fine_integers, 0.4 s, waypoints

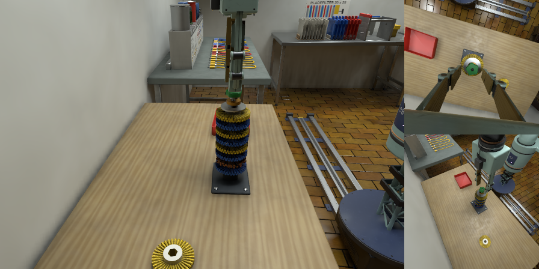R 840 297 343, 0 0 -100, -11 99 0, 68. Camera 876 1003 561, 6 -87 -49, -100 -6 -2
84028,29696,34280,-1687,31354,0,6834

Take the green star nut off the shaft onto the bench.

83610,29811,31644,-1887,31342,-3,6835
